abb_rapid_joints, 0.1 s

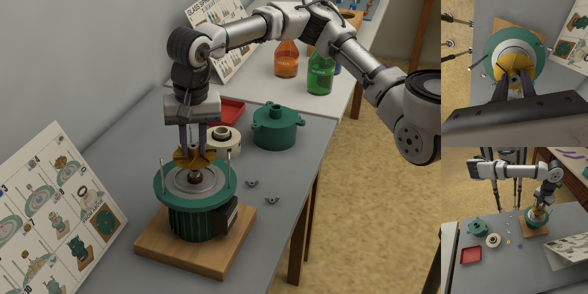R joints 39 109 -79 105 -69 94 -51, 684 142 254, 1 1 -100, 86 51 1, 25. Torso joints 592. Base. Camera 296 899 845, 33 -75 -57, -92 -39 -1
MoveAbsJ [38.5,109.2,-79.4,105.4,-69.0,94.1,-51.3], vmax, fine, tool0;
g_MoveTo 25.5;
Set_torso [591.6];
Set_base [0.0,0.0,0.0];

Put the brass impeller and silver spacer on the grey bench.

MoveAbsJ [41.3,111.5,-75.2,104.3,-65.7,97.5,-53.2], vmax, fine, tool0;
g_MoveTo 0.3;
